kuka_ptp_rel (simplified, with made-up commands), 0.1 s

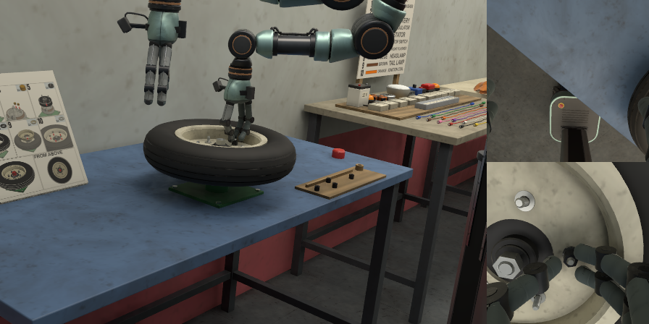R joints 13 10 74 10 -87 125, 483 -316 144, -1 0 -100, -61 -79 0, 11, tips 0 -14 145, 12 14 146, -12 14 146. L joints 49 -15 46 -10 -96 101, 638 90 314, 0 0 -100, 0 -100 0, 126, tips 0 75 145, 12 -74 147, -12 -74 147. Torso joints 939. Base. Camera 506 1303 528, -3 -96 -27, -100 1 9

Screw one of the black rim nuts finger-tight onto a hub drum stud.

R: PTP_REL {A1 -0.20, A2 -0.03, A3 0.27, A4 -0.08, A5 -0.06, A6 -11.90}
R: GRIP(12.6)
R: SET_middle({middle_x 0.0, middle_y 0.9, middle_z 0.0})
